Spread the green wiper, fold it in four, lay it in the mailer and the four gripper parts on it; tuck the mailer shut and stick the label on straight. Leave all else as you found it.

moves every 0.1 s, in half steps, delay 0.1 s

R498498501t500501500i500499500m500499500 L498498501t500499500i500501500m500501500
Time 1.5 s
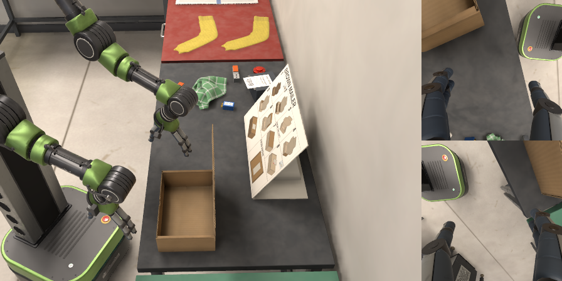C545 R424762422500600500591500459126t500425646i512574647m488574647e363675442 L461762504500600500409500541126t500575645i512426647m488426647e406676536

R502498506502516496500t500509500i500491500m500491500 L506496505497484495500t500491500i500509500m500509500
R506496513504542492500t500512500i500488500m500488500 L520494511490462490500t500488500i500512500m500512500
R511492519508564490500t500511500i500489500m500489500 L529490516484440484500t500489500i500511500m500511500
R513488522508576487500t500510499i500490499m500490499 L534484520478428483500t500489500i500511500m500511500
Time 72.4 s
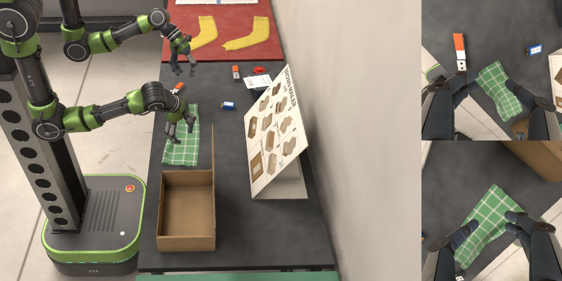C545 R473759514511599501427509432045t500468646i512530647m488530646e370722491 L471749595514598488584481449046t500532646i512469646m488469647e366721601

R489548599496424508500 L485446645457522491500
R487540597496424508500 L488460604469516495500
R487534597497424510500 L491478557
R489542589497430510500
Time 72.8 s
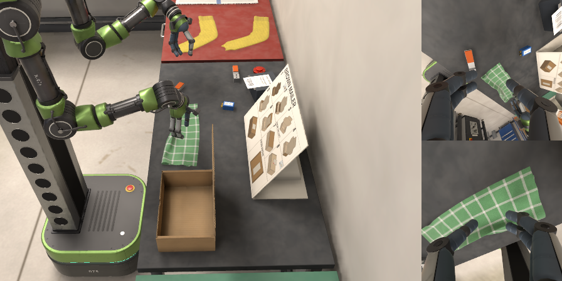C545 R471768532505600501467502406048t500467646i512532647m488532646e378722493 L469740619516591461576463446050t500534646i512467646m488467647e377722605

R491554577499438508500 L497496502500502500500
R492564552499458506500
R495564531500476503500 L497498500
R495548511
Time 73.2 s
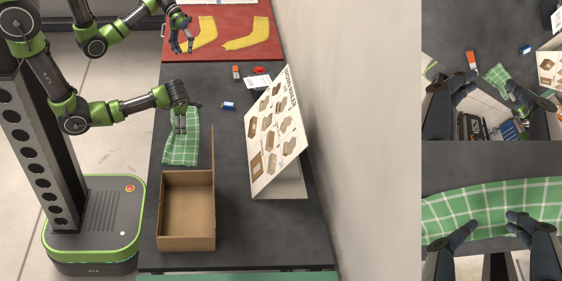C545 R470776543501600500497500400048t500467646i512532647m488532646e388721497 L469739620516590460575463445050t500534646i512467646m488467647e378721606

hold
R497508500
hold
hold
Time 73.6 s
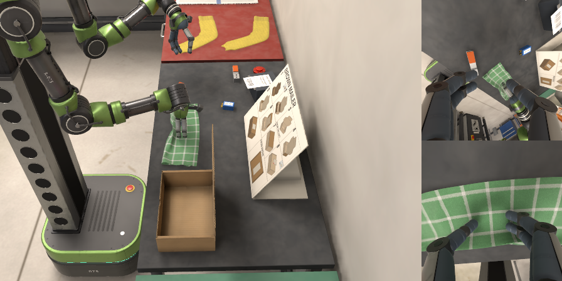C545 R470782545500600500501500400048t500467646i512532647m488532646e389720497 L469739621516590460575463445050t500534646i512467646m488467647e378721606

hold
hold
L498498497
hold
L498500497
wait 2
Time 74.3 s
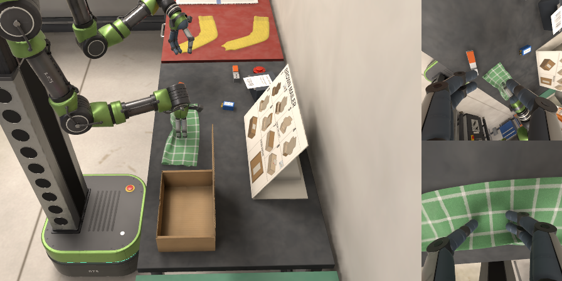C545 R470782545500600500501500400048t500467646i512532647m488532646e389720497 L469739620516591460575463445050t500534646i512467646m488467647e378721606

R497500500 L499498498
R497504500
R499506498t500505500i500495500m500495500
R499504498
Rt500505500
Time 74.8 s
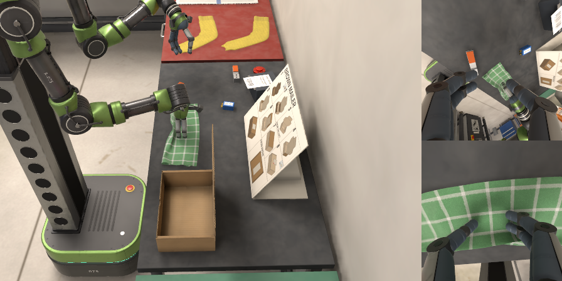C545 R470783545500600500501500400047t500468646i512532647m488531646e389720497 L469740620516591460575463445050t500534646i512467646m488467647e378721606

R499504498t500505500i500495500m500495500
Rt500505500i500495500m500495500
Rt500505500i500495500
R496506498t500505500i500495500m500496500
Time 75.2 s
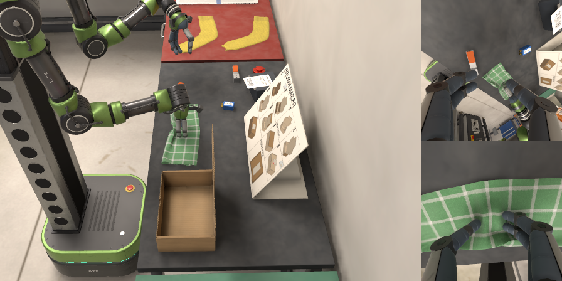C545 R470783545500600500501500400036t500473646i512526646m488526646e389720497 L469739620516590460575463445050t500534646i512467646m488467647e378721606

Rt500505500i500495500m500496500
R496506498t500505500i500495500m500496500
Rt500505500i500495500m500496500
Rt500505500i500495500m500496500
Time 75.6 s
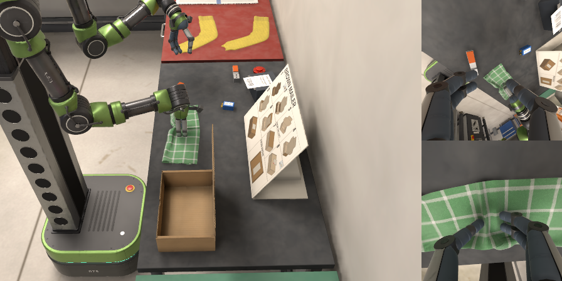C545 R470783545501600500501500400026t500479645i512521646m488521646e389720497 L469739620516590460575463445050t500534646i512467646m488467647e378721606

Rt500504500i500496500m500496500
Rt500504500i500496500m500496500
Rt500504500i500496500m500496500
Rt500504500i500496500
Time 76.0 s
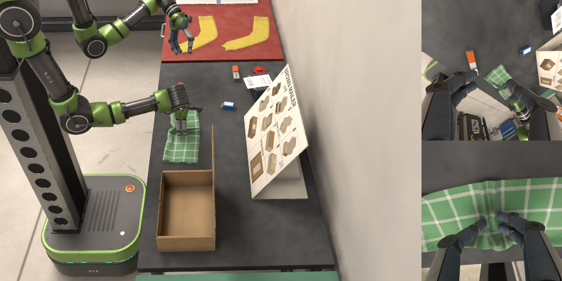C545 R470783545501600500501500400017t500483645i512517646m488517646e389720497 L469739620516590460575463445050t500534646i512467646m488467647e378721606

Rt500504500i500496500m500496500
Rt500504500i500496500m500496500
Rt500504500i500496500
Rt500505500i500496500m500496500
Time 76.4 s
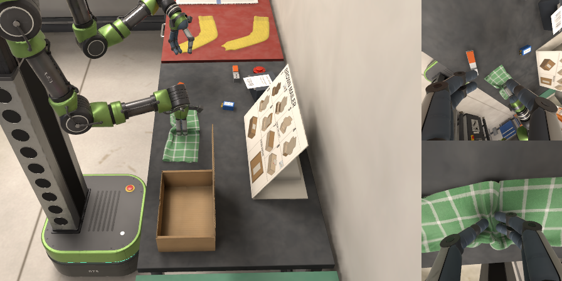C545 R470783545501600500501500400011t500486645i512513646m488514646e389720497 L469739620516590460575463445050t500534646i512467646m488467647e378721606

Rt500499500i500495500m500496500
Ri500495500m500496500
Rt500498500i500495500m500495500
Ri500495500
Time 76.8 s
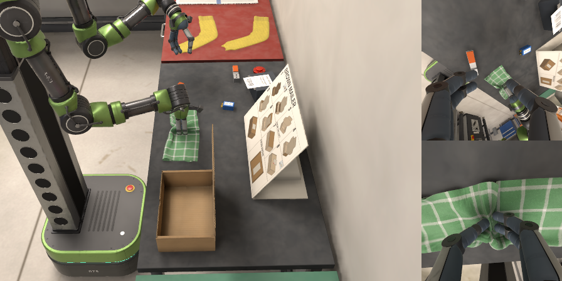C545 R470783545501600500501500400006t500487645i512510647m488511646e389720497 L469739620516590460575463445050t500534646i512467646m488467647e378721606

Ri500495500m500495500
Ri500494500m500495500
Ri500497500m500495500
Ri500500499m500494500
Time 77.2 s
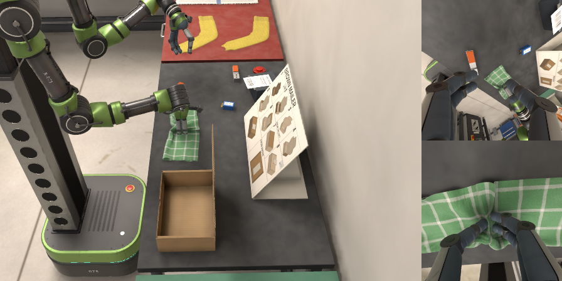C545 R470783545501600500501500400004t500485646i512506647m488507647e389720497 L469739620516591460575463445050t500534646i512467646m488467647e378721606

R497506500m500494500
Rt500506498i500494498m500496498
Rt500515493i500486494m500490494
Rt500524488i500480491m500484490
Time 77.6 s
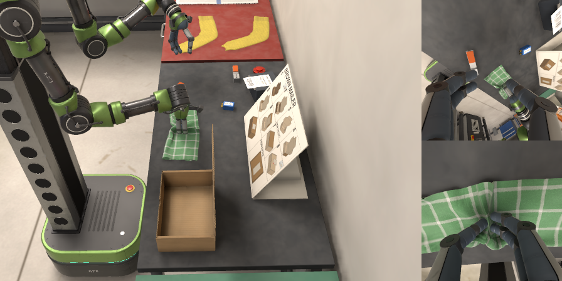C545 R470783545500600500501500400003t500485646i512506646m488503647e389720497 L469739620516591460575463445050t500534646i512467646m488467647e378721606

R496504498t500525487i500480490m500482490
hold
Ri500481490
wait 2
R497476500
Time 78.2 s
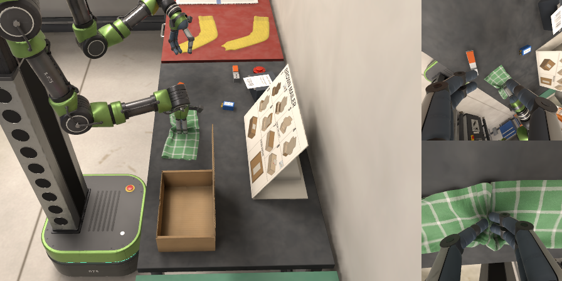C545 R470783545500600500501500400000t500486645i512504646m488504646e389720497 L469739620516591460575463445050t500534646i512467646m488467647e378721606

R497450502
R498418518500498500500
R496398539
R497384558
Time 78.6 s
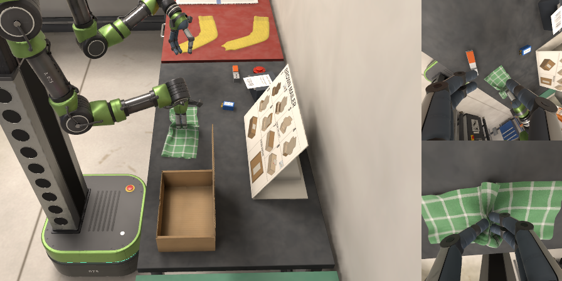C545 R470775547500600500502500400000t500487645i512504646m488503646e389720497 L469739620516591460575463445050t500534646i512467646m488467647e378721606

R498378570
R499376574
R496380571501500502500
R496406554506500501500
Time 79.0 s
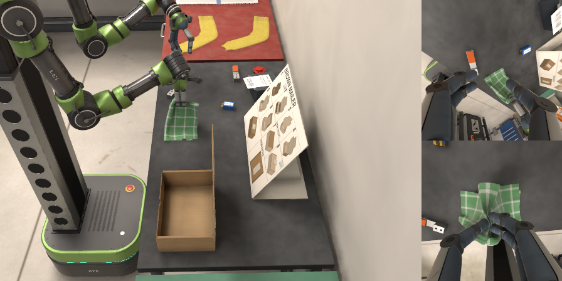C545 R470757556501600500502500400000t500487645i512504646m488503646e394719501 L469739620516591460575463445050t500534646i512467646m488467647e378721606

R497444527511498502500
R498500487518500502500
R498548452526500502500
R501576421528500502500
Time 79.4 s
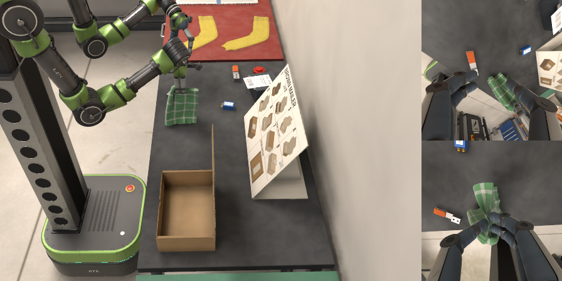C545 R469747562500600506503506400000t500487645i512504646m488503646e397718504 L469740620516590460575463445050t500534646i512467646m488467647e378721606

R500586402527500500500
R500586392527500500500
R499584388524500500500
R500582385524500500500
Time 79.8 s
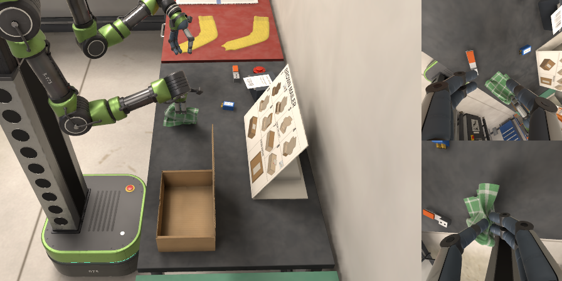C545 R470761547499598522503522402000t500487645i512504646m488503646e389720496 L469739620516590460575463445050t500534646i512467646m488467647e378721606

R500580385523500501500
R500574392520502501500
R501566404517502500500
R499552422
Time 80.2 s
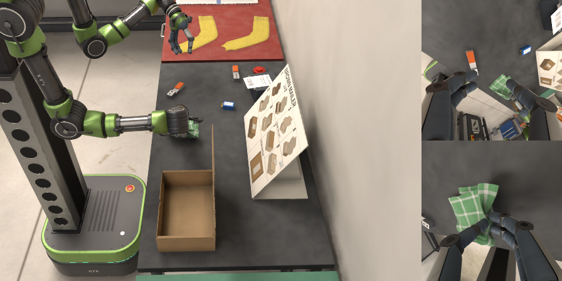C545 R470774529498594535502535406000t500487645i512504646m488503646e385721492 L469739620516590460575463445050t500534646i512467646m488467647e378721606

R499540440504500499500
R498522462
R499510481
hold
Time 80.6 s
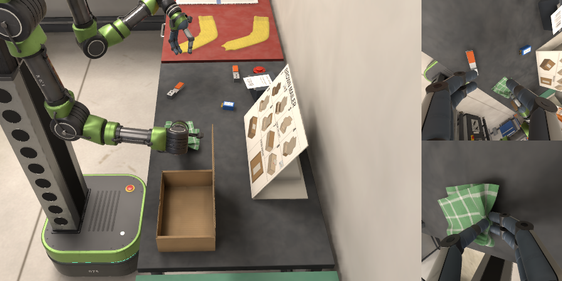C545 R470780520499592538502538408000t500487645i512504646m488503646e386721491 L469739620516591461575463445050t500534646i512467646m488467647e378721606

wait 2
Rt500523488m500484491
Rt500515492i500490494m500492495
Rt500500498i500508499m500509499
Rt500488501i500519500m500520501
Rt500485502i500522501m500522501
